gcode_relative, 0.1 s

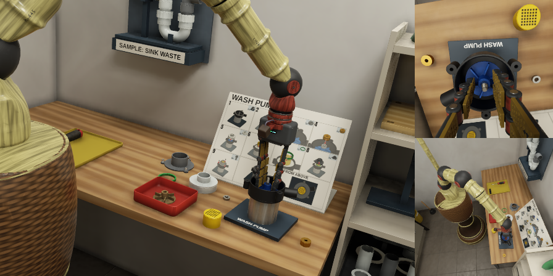R 488 -519 131, -1 0 -100, 18 98 0, 30. Base. Camera -635 -738 666, 88 32 -36, 38 -92 11

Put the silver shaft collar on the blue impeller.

G91 G1 X-0.4 Y-0.1 Z8.6 A-0.1 B-0.2 C0.0 S35.8
